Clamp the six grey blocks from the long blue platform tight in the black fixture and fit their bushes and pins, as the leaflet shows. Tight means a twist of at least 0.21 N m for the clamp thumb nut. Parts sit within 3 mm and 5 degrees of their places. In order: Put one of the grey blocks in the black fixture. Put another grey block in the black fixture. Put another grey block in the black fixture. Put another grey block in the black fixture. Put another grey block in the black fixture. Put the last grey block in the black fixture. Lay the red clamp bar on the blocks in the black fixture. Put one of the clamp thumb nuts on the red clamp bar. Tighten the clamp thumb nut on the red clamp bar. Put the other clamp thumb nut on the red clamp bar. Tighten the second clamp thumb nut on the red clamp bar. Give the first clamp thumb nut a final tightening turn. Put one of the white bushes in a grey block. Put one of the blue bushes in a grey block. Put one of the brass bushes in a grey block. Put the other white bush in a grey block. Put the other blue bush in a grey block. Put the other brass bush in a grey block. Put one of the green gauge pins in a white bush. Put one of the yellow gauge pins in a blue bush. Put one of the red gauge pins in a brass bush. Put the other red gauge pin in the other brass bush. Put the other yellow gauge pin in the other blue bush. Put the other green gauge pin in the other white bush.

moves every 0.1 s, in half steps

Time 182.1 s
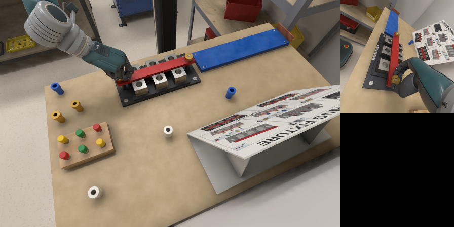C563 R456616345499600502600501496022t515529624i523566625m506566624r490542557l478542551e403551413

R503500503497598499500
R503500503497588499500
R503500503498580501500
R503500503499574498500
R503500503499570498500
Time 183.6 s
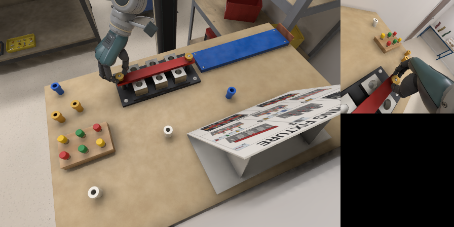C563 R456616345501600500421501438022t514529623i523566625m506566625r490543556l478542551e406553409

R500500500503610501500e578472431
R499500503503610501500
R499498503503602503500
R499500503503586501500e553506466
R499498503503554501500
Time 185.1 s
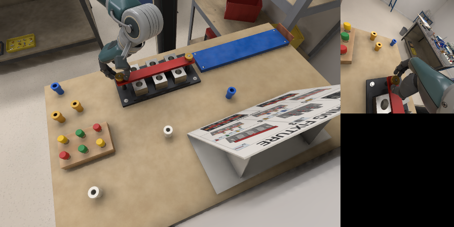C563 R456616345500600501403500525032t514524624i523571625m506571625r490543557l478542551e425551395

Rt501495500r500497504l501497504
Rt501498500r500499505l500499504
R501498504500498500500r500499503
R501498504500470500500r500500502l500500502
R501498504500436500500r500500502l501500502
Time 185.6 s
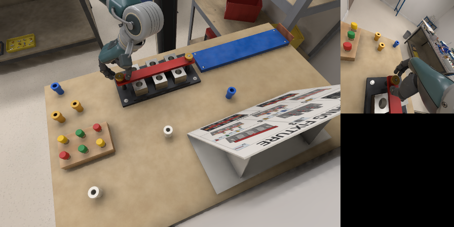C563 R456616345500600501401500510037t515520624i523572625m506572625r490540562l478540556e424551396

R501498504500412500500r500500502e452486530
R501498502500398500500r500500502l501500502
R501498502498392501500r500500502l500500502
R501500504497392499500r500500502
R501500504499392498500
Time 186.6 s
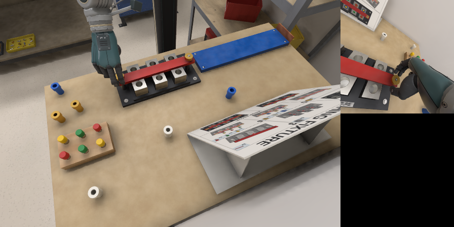C563 R456616345499600502522502402037t515520624i523573625m506572625r490540566l479539560e394550425

R501498502499428498500
R498498501499430498500
R500498500499432498500
R500498500499432498500
R501498502500430500500
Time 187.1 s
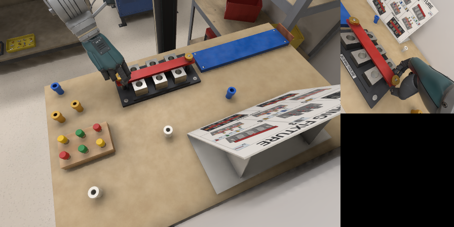C563 R456616345500600501572501431037t515520624i523573625m506572625r490540566l479539560e393550426

R501498502500426500500
R503496501500422500500
R503498503500412500500
R501498504500400500500
R501498502502392499500e572492420
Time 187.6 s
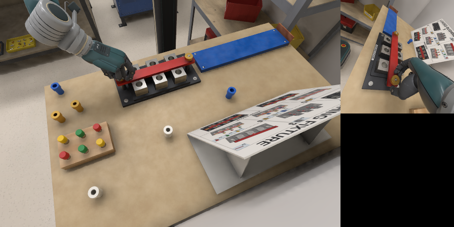C563 R456616345500600500600500503037t515520624i523573625m506572625r490540566l479539560e402552414

R501498502502390499500
R501494502500390500500
R500500506501390502500e591500432
R500500504500390504500
R501496502500390504500
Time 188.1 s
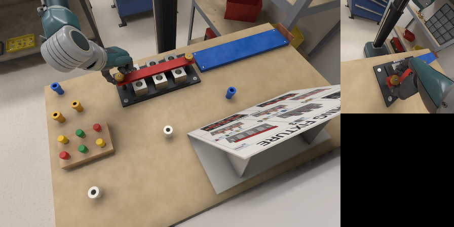C563 R456616345501600500541499591037t515520624i523573625m506572625r490540566l479539560e423550396

R499498503501398504500
R499498503501410502500e545492478
R499498503499440503500
R499498503500474504500
hold
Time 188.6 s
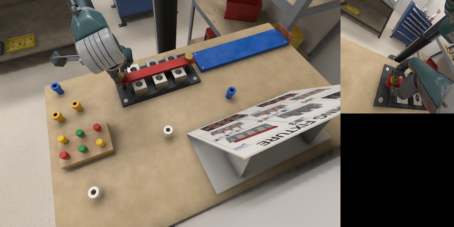C563 R456616345500600501486499599037t515520624i523573625m506572625r490540566l479539560e433549392

hold
hold
Rt500506500i500494500m500494500
Rt500511500i500489500m500490500
Rt500503500i500499500m500499500
Rt501510498i500496499m500496498r500500498l500500498
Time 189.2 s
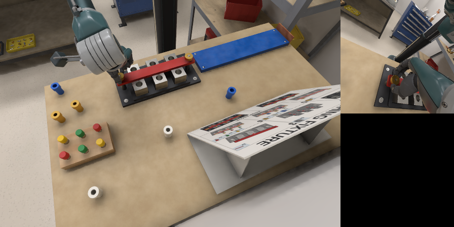C563 R456616345500600501487499599025t515526624i524567625m506567625r490540566l479539560e433549391

Rt501517495i499494498m500493497r500500497
R501498504500502500500t502520494i499491498m500491497l501500497
R500498506500524500500t501520494i499491498m500490497r500500497l501501497
R500498506499558498500t501515496i499493499m500492498r500500497
R502498506497586499500l500500498
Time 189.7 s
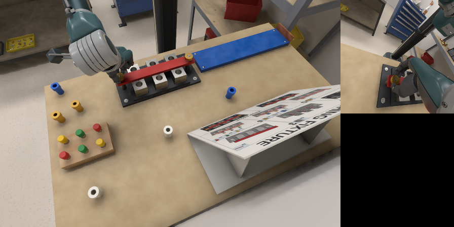C563 R456616345500600501499499600022t515528624i524565625m506566624r490540562l479539556e431550392

R502500506498602501500t501516495r500500497l500500498e449506524
R501500504500608500500l500500498
R501498504499608498500t502518495i499494498m499492497r500501497l500501498
R501500504499610498500t502520494i499493498m499491497l500501498e416496561
R503500503497610499500i499492497m499490496r500501498l500501498
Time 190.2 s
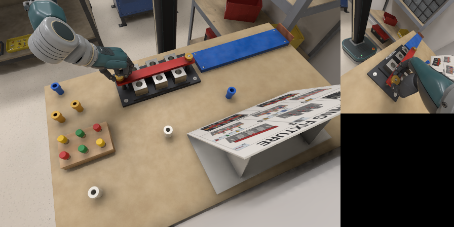C563 R456616345500600501587500549022t515528624i524565625m506566625r490541558l479540553e412551404

R503500503498610501500r500501498
R503500503497610499500t503520494l500501499
R503500503497600499500
R501500504499588498500i499493498m500491497r499502499
R503500503499580498500
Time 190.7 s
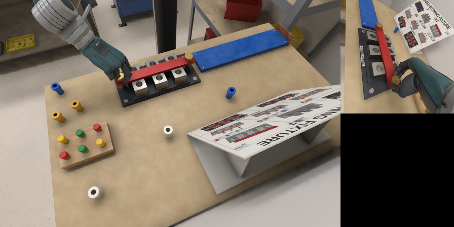C563 R456616345500600501591501458022t515528624i524565624m506566624r490542556l478542551e395550422

R503500503498574501500
R503500503500570500500
R503500503499568498500
R503500503500570500500
R503500503500572500500
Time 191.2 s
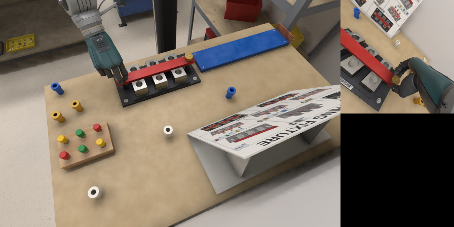C563 R456616345500600501545501411022t515528624i524565624m506566625r490543556l478542551e392550427

R503500501500574500500
R501500502500582500500
R501500502501592502500
R500500500501602502500
R500500500501608502500
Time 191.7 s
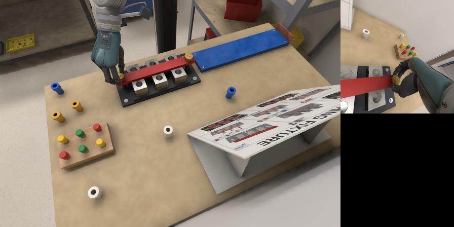C563 R456616345501600501468501405022t515529624i524565624m506566625r490543556l478542551e398551418

R500500500501610502500
R500500500501612502500
R499500503503612501500
R499500503503612503500
R499500503503604503500e573470445
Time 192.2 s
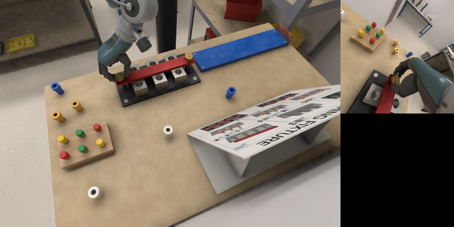C563 R456616345501600500402501478022t515528624i524565624m506566625r490543556l478542551e416555401

R500500504503594501500
R500498504503568501500
R500498504503534501500
hold
Rt504520493m500490496
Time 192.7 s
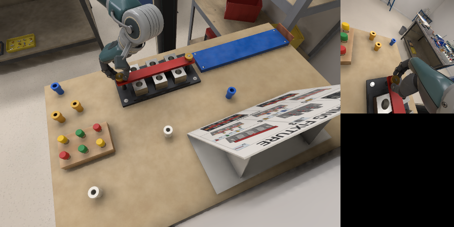C563 R456616345500600500404500528022t515529624i524565624m506566625r490543556l478542551e425551395

hold
Rt502510497i499496499m500495498
Rt499500500i500499500m500500501
Rt499499500i500501500m500501500
Rt499499500i500502500m500502500
Rt500499500i500503500m500503500
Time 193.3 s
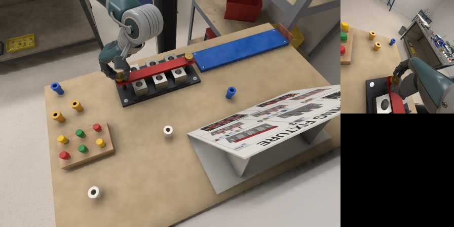C563 R456616345500600501404500528027t515525624i524567625m506568625r490543556l478542551e425551395

Rt500499500i500503500m500503500
Rt500495500i500504500m500504500r500498504l501498502
Rt500495500i500504500r500499503l501497503
Rm500503500r500498507l501498505
Rt500499500r500500504
R501498502500482500500r500499503l500500503
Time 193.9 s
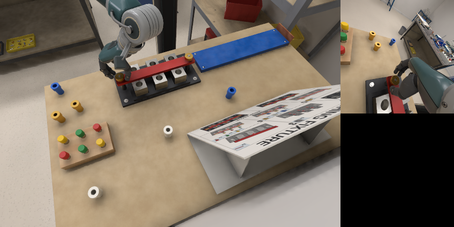C563 R456616345500600501404500528036t515520624i524572625m506572625r490541561l479539555e425551395

R501498502500452500500r500500502e480490510
R501498504500426500500r500500502l500500502
R501498504500410500500r500500502
R501498502500402500500r500500502l501500502
R501500504500398500500e433492554
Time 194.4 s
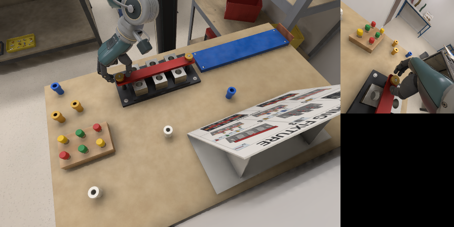C563 R456617345500600501408501460037t515521624i524572625m506573625r490541564l478539558e414549402

R501500504500398500500r500499501
R501498504499400498500r500499501
R501498504499400498500
R501498504499398498500
R501498502497402499500
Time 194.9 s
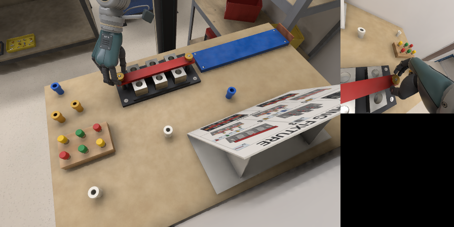C563 R456617345500600502479502402037t515521624i524572625m506573625r490540566l479539559e397549419

R501498502497412499500
R501498502499420498500
R501500502501426497500
R500498500499430498500
R500498500499432498500
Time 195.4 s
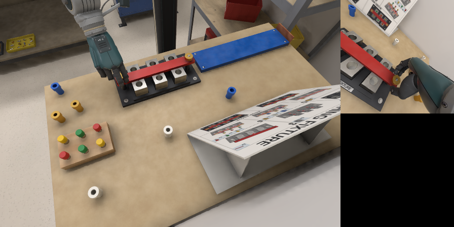C563 R456617345500600501552501414037t515521624i524572625m506573625r490540566l479539559e392550427

R498498501500432500500
R501498502500432500500
R501496502500428500500
R501496502500420500500
R503498503500410500500
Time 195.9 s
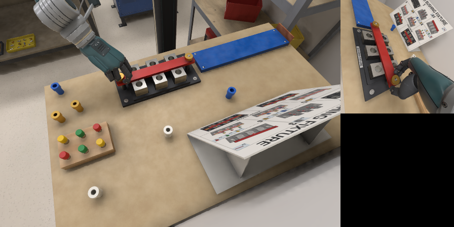C563 R456616345499600501594501465037t515521624i524572625m506573625r490540566l479539559e396551421

R503498503500404500500
R501498504502400499500e565492425
R501498504502398499500
R501496502500398500500e583496427
R500500504501398502500
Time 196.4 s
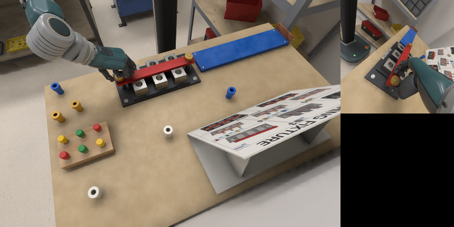C563 R456616345501600501589499546037t515521624i524572625m506573625r490540566l479539559e413550403

R501498502499398503500
R501500502501398502500
R499498503501398504500e572496463
R500498504500406504500
R499496503499420503500
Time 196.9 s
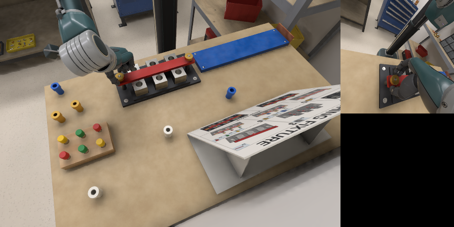C563 R456616345502600501516499599037t515521624i524572625m506573625r490540566l479539559e431550393

R499498503499450503500
hold
hold
R501498504501500502500t500502500m500498500
R501498504t500507500i500494500m500493500
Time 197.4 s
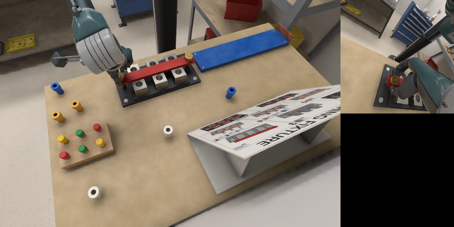C563 R456616345501600501486499599036t515521624i524572625m506573625r490540566l479539559e433550392

Rt500505500i500495501m500495500
Rt500505499i499498500m500498499r500500499
Rt501513497i499495499m500495498r500500497l500500498
Rt502521494i498492498m500491497
Rt502521494i499491498r500500497l501500497
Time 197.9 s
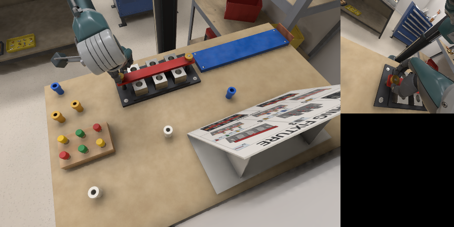C563 R456616345500600501486499599024t515528624i523567625m506567624r490540564l479539558e433550392

Rt502520494i499491498m500491497r500500497l501501497
R500498504500504500500t502520494
R500498504500532500500r500500497l500500498e498500501
R500498504498564501500t502521493r500501497l500500498
R500500506498588501500l500500498
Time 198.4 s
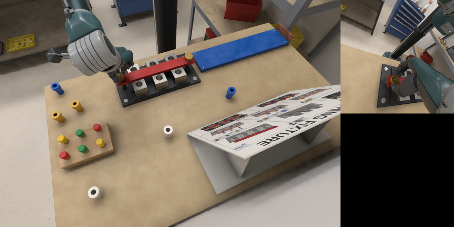C563 R456616345500600501509499600022t515529624i524565625m507566624r490540560l479539554e431550392

R500500506500604500500e446508528
R500500506499610498500r500501498l500501498
R502498506499610498500
R502500506500610500500e418500560
R502500506500612500500m499491497r500501499l500501499
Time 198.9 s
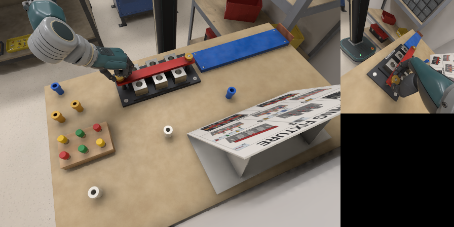C563 R456616345499600501588500547022t514529624i524565625m507566624r490542557l478541552e412550404

R502500506497612499500
R502500506497610499500
R503500503497598499500
R503500503497586499500
R503500503497580499500
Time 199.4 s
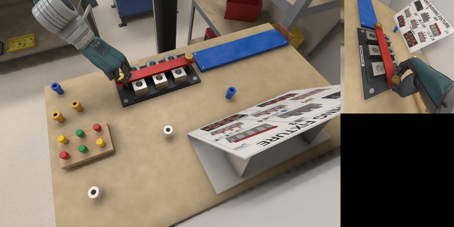C563 R456616345499600501593501463021t514529624i524565625m506566624r490542556l478541551e395550422

R503500503499574498500
R503500503499570498500
R503500503500568500500
R503500503500570500500
R503500503500572500500t505520494r499501499
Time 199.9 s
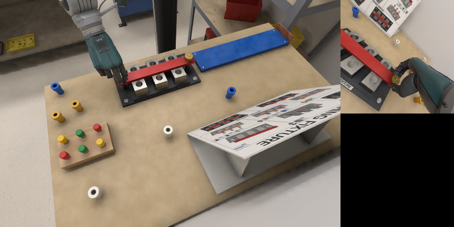C563 R456617345500600502544501410021t514529624i524565625m506566624r490542556l478541551e392550427

R503500501498574501500
R503500501500584500500
R503500501500594500500
R503500501501602502500
R503500501501608502500
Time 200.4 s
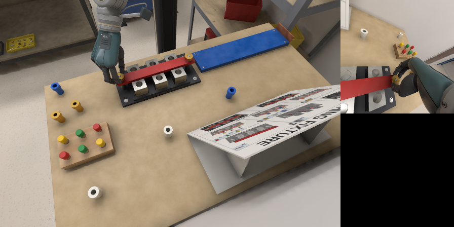C563 R456617345501600501465501406021t516529624i524565625m506565624r490543556l478541551e399551417

R500500500501610502500
R500500500501610502500
R501500502503612501500
R501500502503612501500
R499500503503602501500e570468449
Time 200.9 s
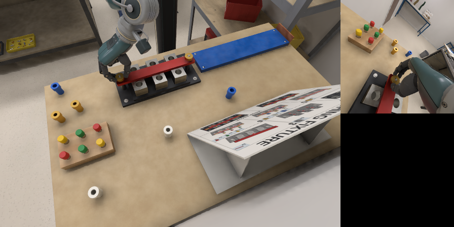C563 R456617345501600500402501481021t515529624i523565625m506565624r490543556l478541551e417555400

R499500503503590501500t503521493
R499498503501562502500e538486476
hold
R500498504502506499500
hold
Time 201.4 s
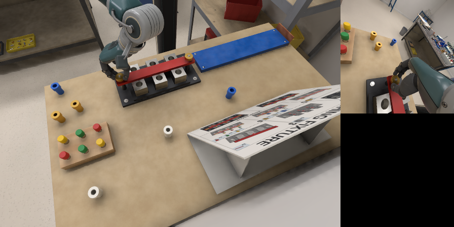C563 R456617345500600500403500526021t515529624i524565625m506565624r490543556l478541551e425550395

Rt503519494m500492497
Rt501509498i499497499m500496499
Rt500499500i500501500m500501500
Rt500499500
Rt500499500i500502500m500502500
Rt500499500i500503500m500502500
Rt500497500i500504500m500504500
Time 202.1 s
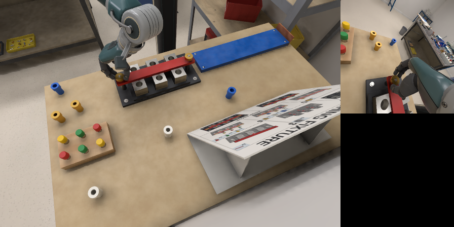C563 R456617345500600501404500526028t515525624i523568625m506568625r490543556l478541551e425550395

Rt500495499i500504500m500504500r500498504l500499504
Rt500495500i500503501m500504501r500499504l500499503
Rt500497500i500502500r500498507l501498506
Rm501502500r500500504l501500503
R501498502500476500500i500501500m501501500r500500504l500500503
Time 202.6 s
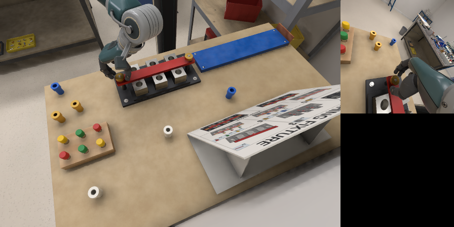C563 R456617345500600501403500524037t515520624i524572625m506573625r490541563l478540556e425550395

R501498502500442500500r500500502l500500502
R501498504498416501500r500500502
R501498504498400501500e443488540
R501500504500392500500r500500501l501500501
R501498504500390500500r500499501
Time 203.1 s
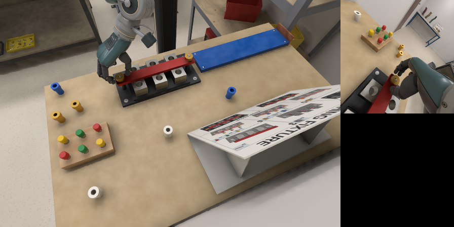C563 R456617345500600501418501442037t515520624i524573625m507573625r490541565l478540559e412548404

R501498504500392500500
R501498504500392500500r500499501l500499501
R503498501499394498500
R501500502499398498500
R501500502499406498500
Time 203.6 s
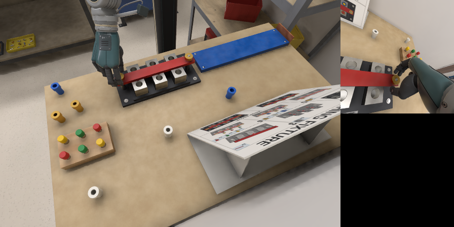C563 R456617345499600502494502400037t515520624i524573625m507573625r490540566l478539560e396550422

R501498502499418498500
R501496502499426498500
R499498503499430498500
R498498501499432498500
R498498501500432500500e505494490
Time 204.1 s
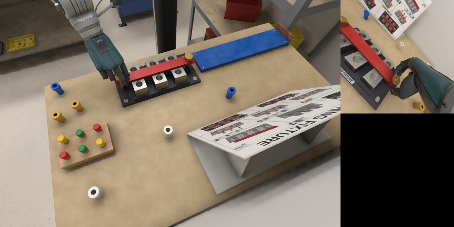C563 R456617345500600501566501425037t515520624i524573625m507573625r490540566l478539560e392550427

R501498502500430500500
R503498501500426500500
R503498501500422500500
R503496501500414500500
R501498504502402499500
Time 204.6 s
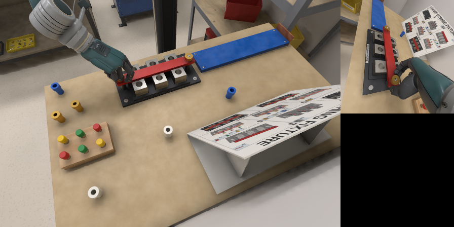C563 R456617345499600501598501480037t515520624i524573625m507573625r490540566l478539560e398550418

R501498504502394499500e567506424
R501498504500390500500
R501496502500390500500
R501500504501390502500e594500427
R501500504501390504500
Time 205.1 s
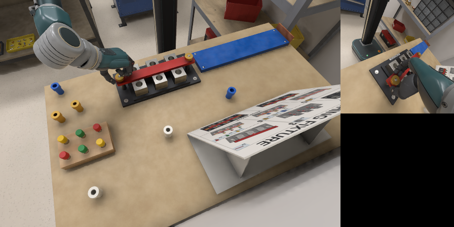C563 R456617345501600500562499579037t515520624i524573625m507573625r490540566l478539560e418551399

R499496503501390504500e583494454
R499498503501396502500
R499496503499406503500
R500498504500432504500
R499498503500468504500
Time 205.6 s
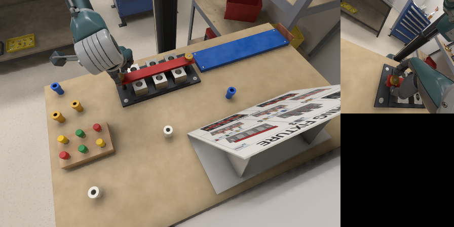C563 R456617345501600501487499599037t515520624i524573625m507573625r490540566l478539560e432550392

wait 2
R501498504500500500500
R501498504
hold
Rt500505500i500494500m500494500
Rt500511500i500489500m500489500
Rt501505499i500497499m500498499
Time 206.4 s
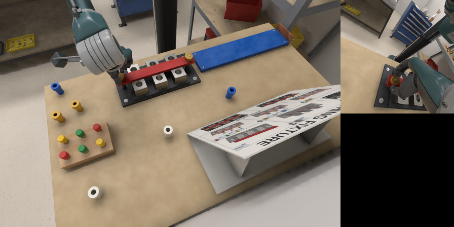C563 R456616345500600501486499599028t515524624i524568626m507568625r490540566l478539560e433550392

Rt501500500i500498500m500499500
Rt501504499i500497499m500497499
Rt501513497i499491498m499491498r500501498l501501498
Rt502522494i499488497m499488496r500500497
Rt502522493i498488497l501501497
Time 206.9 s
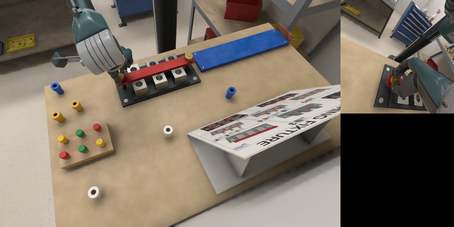C563 R456617345500600501486499599022t515527624i524564625m506565625r490541564l479539558e432550392

R501498504500516500500r500500497l501500497e502496499
R503498503498548501500m500490496r500500497
R503498503498574501500l500500498
R502498506500592500500r500500497l500500498
R501500504499600498500e442508532
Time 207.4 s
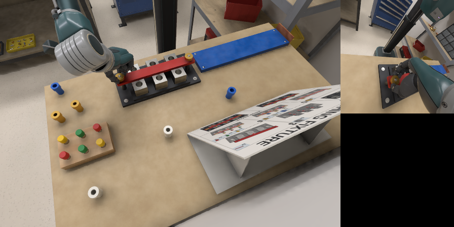C563 R456616345500600501535499594021t515528624i524564625m506564625r490540561l479540555e427551394

R501500504499600498500r500501497l500501498
R501498504498600501500e425496551
R501498504500602500500
R501500504499602498500r500501498l500501498
R501500504497602499500
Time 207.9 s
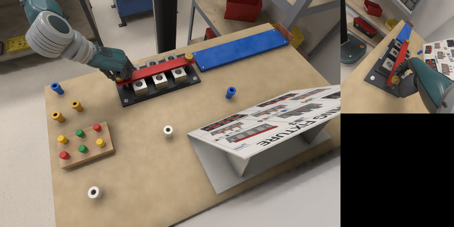C563 R456616345500600502594500535021t515528624i524564625m506564625r490541558l478541553e407551409

R501500504498600501500
R503500503498596501500
R503500503497588499500r500502499
R501500504497580499500
R501500504500572500500
